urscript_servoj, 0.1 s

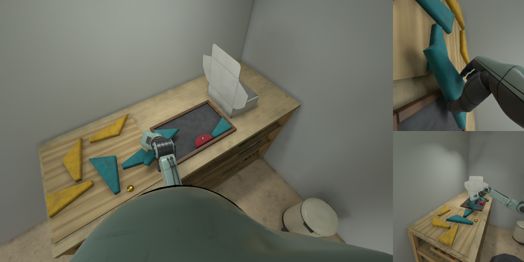R joints -2 -1 112 13 -64 -65, 610 53 85, 47 -32 -82, 57 82 1, 53, tips 20 7 149, 20 105 150, 8 54 76, -14 52 68. Torso joints 747. Base. Camera 100 -19 857, 56 -15 -82, -27 -96 0
servoj([-0.0425, -0.0094, 1.9577, 0.2336, -1.1197, -1.1378])
rq_move(137)
set_thumb([0.020, 0.007, 0.149])
set_index([0.020, 0.105, 0.150])
set_middle([0.008, 0.054, 0.076])
set_ring([-0.014, 0.052, 0.068])
set_torso([0.747])
set_base([0.000, 0.000, 0.0000])

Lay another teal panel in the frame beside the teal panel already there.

servoj([0.1230, 0.0758, 1.8648, 0.4224, -1.1938, -1.3913])
rq_move(171)
set_thumb([0.020, 0.022, 0.148])
set_index([0.021, 0.091, 0.150])
